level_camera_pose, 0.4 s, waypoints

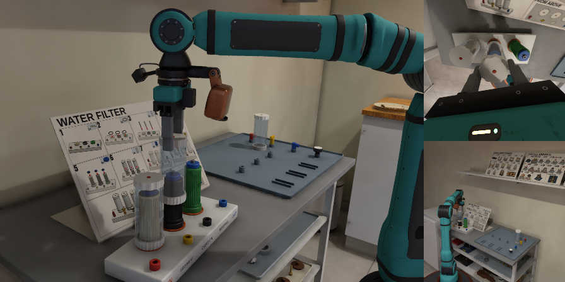R -75 223 749, 0 100 0, 22 0 98, 57. Camera 461, 1 28 96, 100 -4 0
R481556437500600500522500598057

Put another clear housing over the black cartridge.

R481568437500600500522500598051
